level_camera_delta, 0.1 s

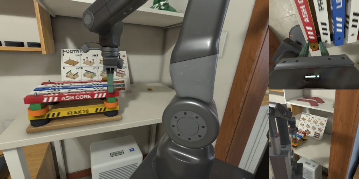R -89 151 492, 0 100 0, -17 0 99, 38. Base. Camera 286, 1 30 95, 100 -4 0

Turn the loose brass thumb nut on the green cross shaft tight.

R500500500500444500500 B500500500
